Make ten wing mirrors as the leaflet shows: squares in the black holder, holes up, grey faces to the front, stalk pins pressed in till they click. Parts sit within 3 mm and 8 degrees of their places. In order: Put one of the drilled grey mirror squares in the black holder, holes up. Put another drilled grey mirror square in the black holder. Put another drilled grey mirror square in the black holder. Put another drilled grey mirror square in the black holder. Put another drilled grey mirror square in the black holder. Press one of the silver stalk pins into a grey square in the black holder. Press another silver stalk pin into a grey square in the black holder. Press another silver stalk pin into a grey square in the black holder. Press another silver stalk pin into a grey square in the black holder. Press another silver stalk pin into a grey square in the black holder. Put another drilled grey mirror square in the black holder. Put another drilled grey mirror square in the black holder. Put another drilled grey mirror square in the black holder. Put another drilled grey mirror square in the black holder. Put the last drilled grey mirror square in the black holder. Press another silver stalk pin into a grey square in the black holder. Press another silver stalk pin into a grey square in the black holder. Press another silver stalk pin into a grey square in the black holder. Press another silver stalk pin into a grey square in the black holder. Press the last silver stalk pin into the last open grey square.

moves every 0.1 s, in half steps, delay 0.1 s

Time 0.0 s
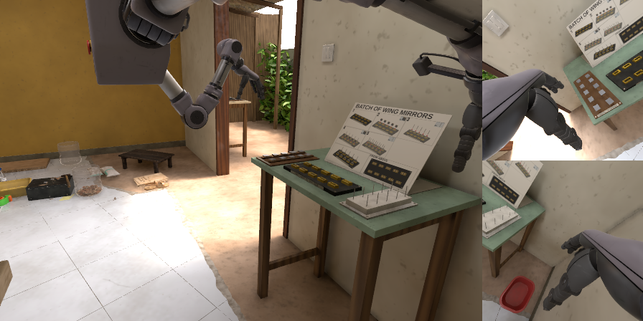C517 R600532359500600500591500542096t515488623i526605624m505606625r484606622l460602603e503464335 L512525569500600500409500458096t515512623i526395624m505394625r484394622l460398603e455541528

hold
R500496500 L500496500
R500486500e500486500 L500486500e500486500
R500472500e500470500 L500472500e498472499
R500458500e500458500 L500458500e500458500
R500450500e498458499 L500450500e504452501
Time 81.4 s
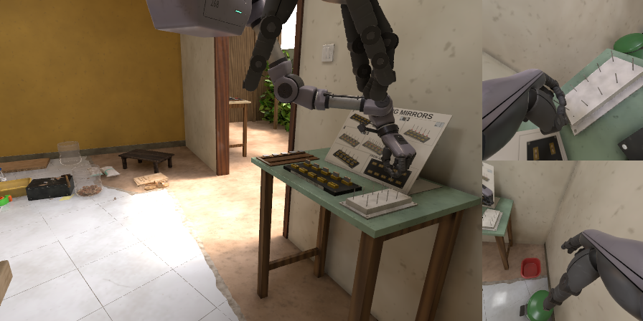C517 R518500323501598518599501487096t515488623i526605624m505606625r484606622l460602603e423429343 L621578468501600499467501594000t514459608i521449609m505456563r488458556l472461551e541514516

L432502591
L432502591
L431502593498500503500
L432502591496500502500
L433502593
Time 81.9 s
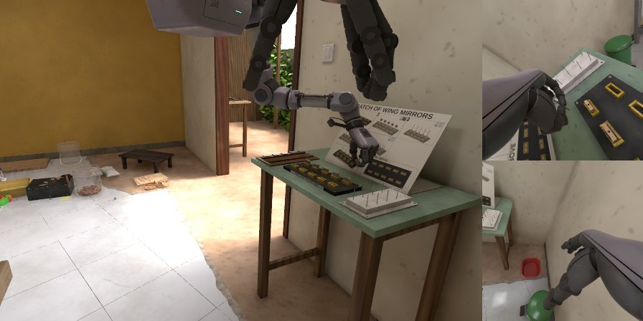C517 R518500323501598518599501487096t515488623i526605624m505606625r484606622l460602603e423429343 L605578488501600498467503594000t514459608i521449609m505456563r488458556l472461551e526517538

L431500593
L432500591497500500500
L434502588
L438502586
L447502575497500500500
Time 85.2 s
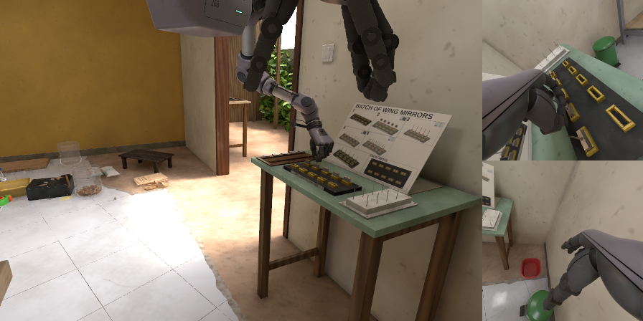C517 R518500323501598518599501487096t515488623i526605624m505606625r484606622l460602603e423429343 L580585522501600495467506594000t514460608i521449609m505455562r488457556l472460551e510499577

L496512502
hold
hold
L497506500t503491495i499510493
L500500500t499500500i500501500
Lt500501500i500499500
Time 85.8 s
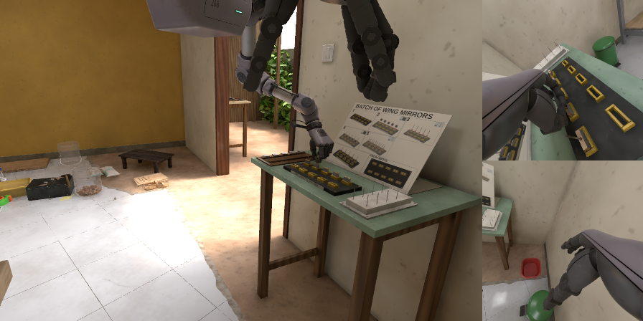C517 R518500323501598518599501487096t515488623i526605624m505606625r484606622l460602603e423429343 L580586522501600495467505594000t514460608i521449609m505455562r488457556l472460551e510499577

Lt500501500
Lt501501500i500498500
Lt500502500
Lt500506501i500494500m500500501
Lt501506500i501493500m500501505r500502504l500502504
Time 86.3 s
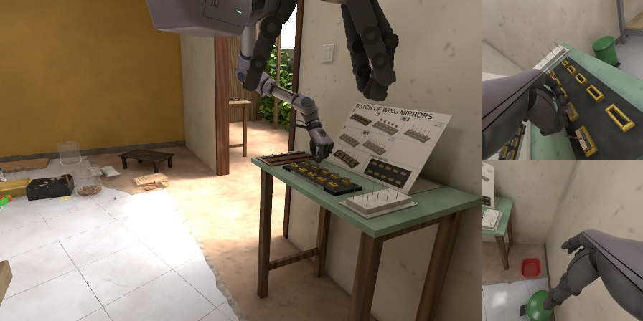C517 R518500323501598518599501487096t515488623i526605624m505606625r484606622l460602603e423429343 L580586522501600495467505594000t514462608i521447609m505455562r488457556l472460551e510499577

Lt501504500m500501506r500503506l501503505
Lt501501500i500498500m500500506r500503507l501502506
Lm500500506r500501506l500501504
L500496500m500501505l500500503
L500474500m500501504
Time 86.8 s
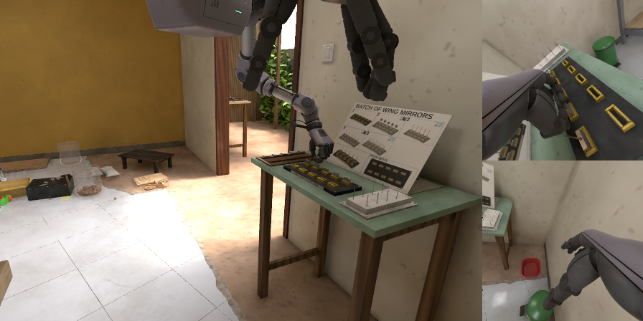C517 R518500323501598518599501487096t515488623i526605624m505606625r484606622l460602603e423429343 L580586522501600495467505594004t515467608i522440609m505456571r489460564l473463558e510499577

L502450497
L514440478r500500501
L528444451502500501500
L542470423
L552492406502500501500
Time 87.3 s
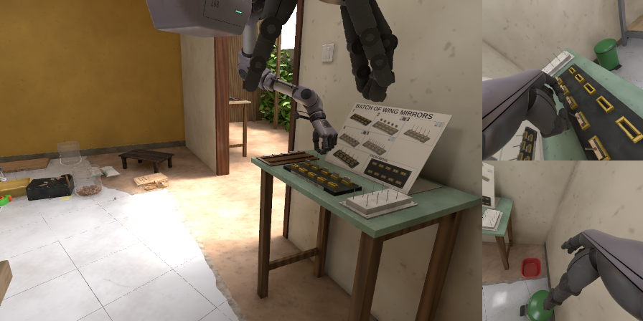C517 R518500323501598518599501487096t515488623i526605624m505606625r484606622l460602603e423429343 L584574515501600496467504594003t515467608i522441609m505457574r489460566l473462559e513500576

L557504400
L557506400503500500500
L558506398
L557506397503500500500
L556506402503500500500
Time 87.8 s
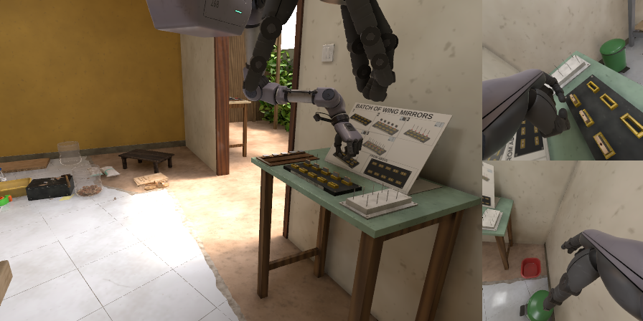C517 R518500323501598518599501487096t515488623i526605624m505606625r484606622l460602603e423429343 L598575492500600497467503594003t515467608i522441609m505457574r489460566l473462559e519515548

L557506400503500500500
L557504400503500500500
L555506406504500498500
L546518421
L532534442503500500500
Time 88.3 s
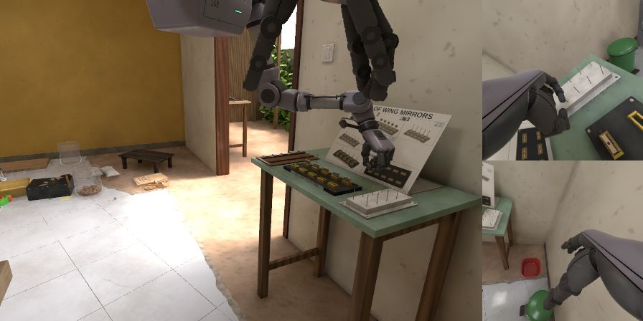C517 R518500323501598518599501487096t515488623i526605624m505606625r484606622l460602603e423429343 L614577465500600499467501594003t515467608i522441609m505457574r489460566l473462559e535516513

L516548472
L505556491
L499552502
L499540502
L502522501
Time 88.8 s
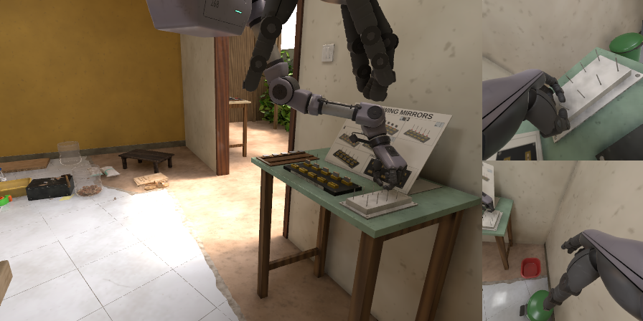C517 R518500323501598518599501487096t515488623i526605624m505606625r484606622l460602603e423429343 L617589459499600500467500594003t515467608i522441609m505457574r489460566l473462559e541513507

hold
hold
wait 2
Lt501498500i500501500
Lt501495500i500505500
Lt500495500
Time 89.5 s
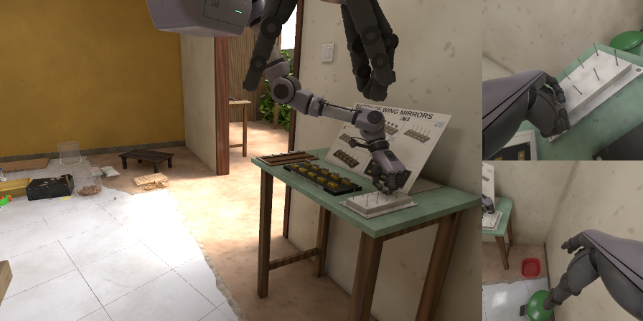C517 R518500323501598518599501487096t515488623i526605624m505606625r484606622l460602603e423429343 L618591459500600500467500594002t515466608i522441609m505457574r489460566l473462559e541513507

Lt500496500i500505500
Lt500497500i500505500
Lt500497500i500505500
Lt500499500i500501500
Lt501494496i500505496m500500499r500500499l500500499
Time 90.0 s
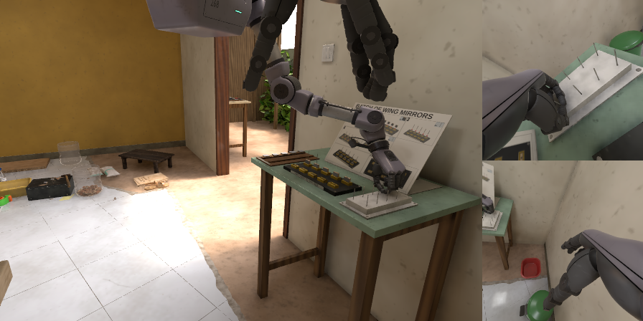C517 R518500323501598518599501487096t515488623i526605624m505606625r484606622l460602603e423429343 L618591459500600500467500594000t515461609i521448610m505457574r489460566l473462559e541513507

Lt502487492i499512491m500500497r500500497l500500498
Lt504482488i499516487l500500497
Lm500500497r500500497
Lt503486492i499514490m500500497r500500497l500500498
Lt502491496i499510494m500500497r500500497l500500498
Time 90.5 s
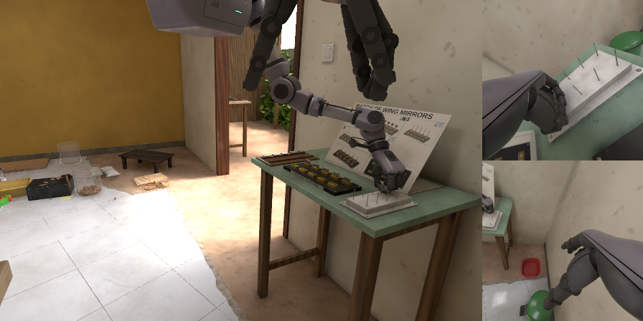C517 R518500323501598518599501487096t515488623i526605624m505606625r484606622l460602603e423429343 L618591459500600500467500594000t515459608i521448609m505457570r489460563l473462556e541513507

L500500503t502493497i499509495m500500497r500500497l500500498
Lm500500497r500499497l500499498
Lt502493496m500500497l500499498
Lt502491495i499510493m500500497r500499498l500499498
Lt503489494i499512492r500499498l500499498
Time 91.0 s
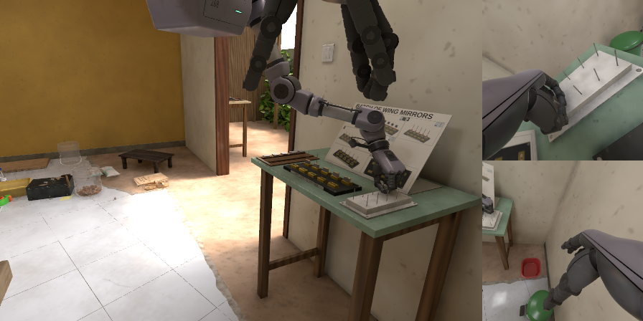C517 R518500323501598518599501487096t515488623i526605624m505606625r484606622l460602603e423429343 L618591459500600500467500594000t515459608i521448610m505457566r488459558l473462553e541513507

Lt503487492i499514490m500499498
L500492503t504484491i499516488r500499499l500499499
L500476503t504482489i499518486m500499499r500499499l500499499
L500466503r500499499
L500464503t504483489
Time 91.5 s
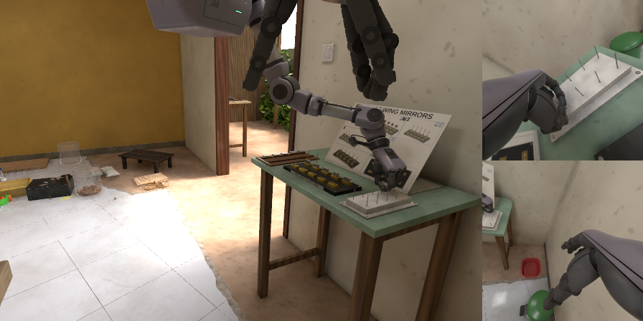C517 R518500323501598518599501487096t515488623i526605624m505606625r484606622l460602603e423429343 L618588459500600500467500594000t515459608i521448610m505455563r488458556l472460551e540514508

L499474502
L498486499t504485490i499516487
L500496497t503489494i499512491m500499499
Lt502493496i499509494r500499499
Lr500499500
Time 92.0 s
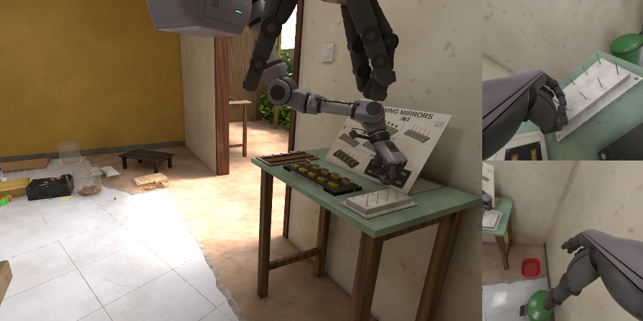C517 R518500323501598518599501487096t515488623i526605624m505606625r484606622l460602603e423429343 L617583460500600500467500594000t515459608i521448610m505455562r488457556l472460551e539515509

hold
hold
hold
L501500498
hold
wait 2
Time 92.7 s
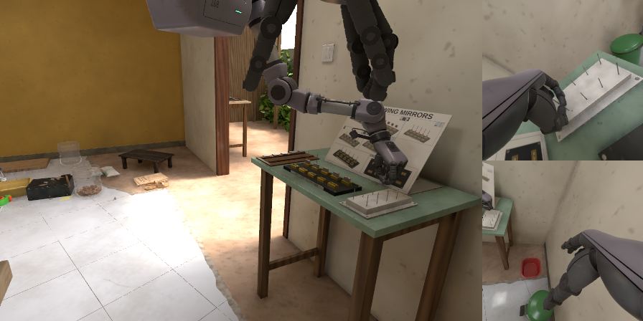C517 R518500323501598518599501487096t515488623i526605624m505606625r484606622l460602603e423429343 L618583459500600500467500594000t515459608i521449610m505454562r488456556l472460551e539514509

L492482514
L481466531498500499500
L465472559497500498500
L452490579496500499500t503491495i499511492m500501501r500501500
L445500591496500499500t503489494i499512491
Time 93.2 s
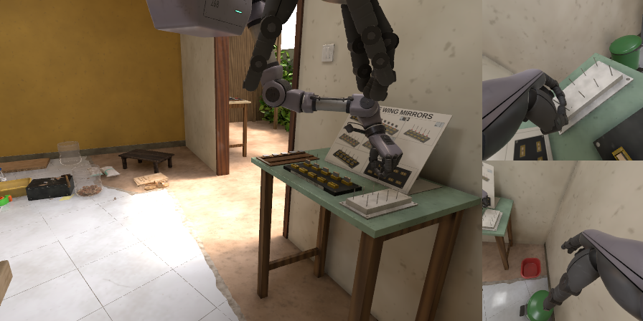C517 R518500323501598518599501487096t515488623i526605624m505606625r484606622l460602603e423429343 L613578467501600499467501594000t515459608i521449610m505454562r488456556l472460551e530518521

L443500593494500498500t504487493i499514489
L442500592494500498500t504485491i499516487
L442502592494500498500t504483490i499517486
L443502593496500499500t505482489i499518485
L447500588496500499500
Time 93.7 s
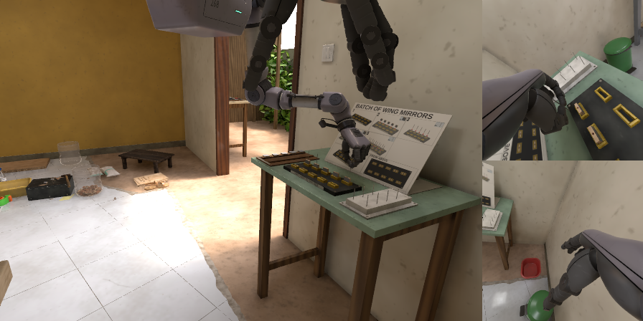C517 R518500323501598518599501487096t515488623i526605624m505606625r484606622l460602603e423429343 L598578491504600494467506594000t515459608i521449610m505455563r488457556l472460551e516515550

L450502580496500499500
L456504570496500499500
L468514551496500499500t504484491i499516487m500500499
L483520532t503489494i499513490
L492516514t503493496i500509493m500499499r500499499
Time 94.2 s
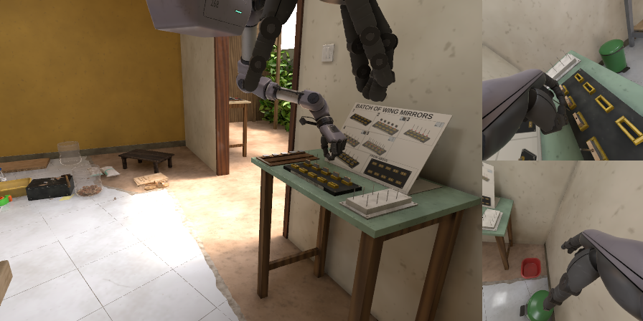C517 R518500323501598518599501487096t515488623i526605624m505606625r484606622l460602603e423429343 L587580508505599491467510594000t515459608i521449610m505455563r488457556l472460551e510505568

L499506504
hold
Lr500500501
L500500500
L500504500
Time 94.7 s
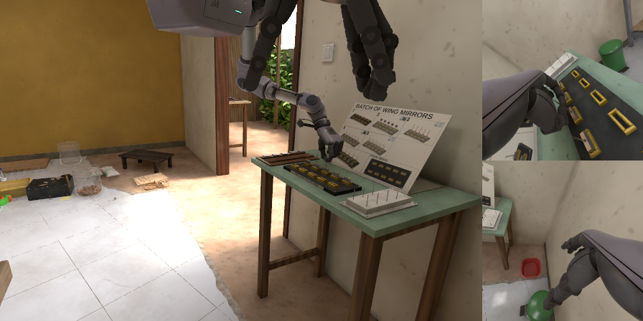C517 R518500323501598518599501487096t515488623i526605624m505606625r484606622l460602603e423429343 L586581509505599491467510594000t515460608i521449609m505454562r488456555l472460551e510505569

L500508500
L498508499
L498508499
L500506500
hold
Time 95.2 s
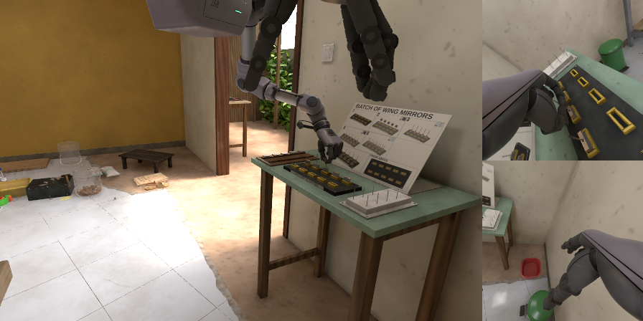C517 R518500323501598518599501487096t515488623i526605624m505606625r484606622l460602603e423429343 L586583509505599491467510594000t515460608i521449609m505454562r488456556l472460551e510506568

hold
hold
L500502500
L499506502
L497508500
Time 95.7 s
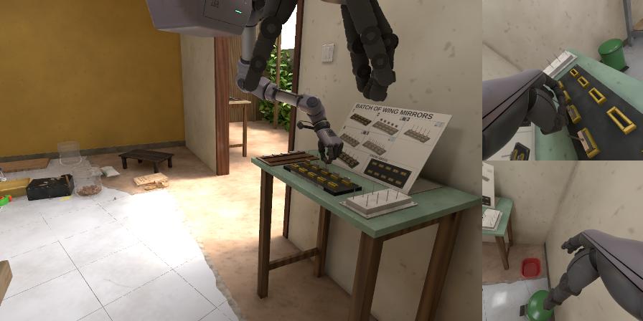C517 R518500323501598518599501487096t515488623i526605624m505606625r484606622l460602603e423429343 L586584509505599491467510594000t515460608i521449609m505454562r488456556l472460551e510506567

L497510500t503492497i499510493m500501501
L497510500t503490495i499511492
L497512500t503487494i499513491
L497512500t504485492i499514489
L496514502t504484492i499516488
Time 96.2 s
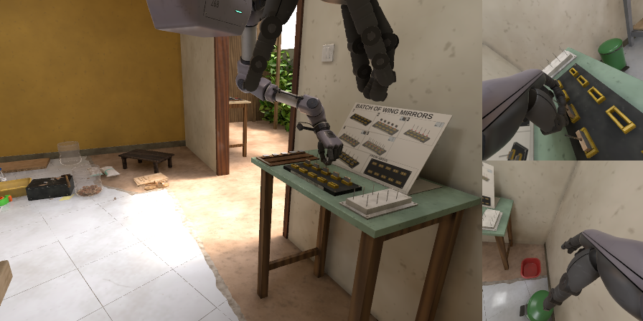C517 R518500323501598518599501487096t515488623i526605624m505606625r484606622l460602603e423429343 L586585509505599491467510594000t515460608i521449609m505455563r488456556l472460551e510507566

L496514502t505482490i499517486
L494516501
L493518502
L493520502
hold
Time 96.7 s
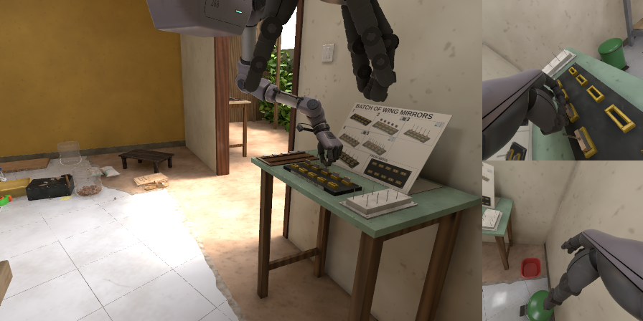C517 R518500323501598518599501487096t515488623i526605624m505606625r484606622l460602603e423429343 L586586509505599491467510594000t515460607i521449608m505455563r488456556l472460551e510507566

hold
hold
L497506500t503486493i499514490
L498502499t501494498i499506497
L500500500t500501500i500500499
